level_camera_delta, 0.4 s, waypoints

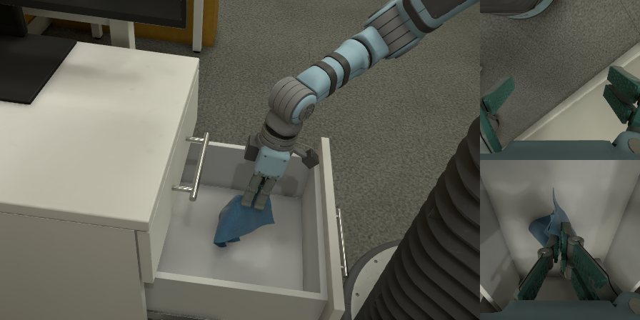R 92 633 563, -15 99 -7, -8 -8 -99, 2. L 424 533 36, 0 100 0, 64 0 -77, 120. Camera 774, 7 69 72, 99 -10 0

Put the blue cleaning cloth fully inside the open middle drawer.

R460569525504503519498 L500500500
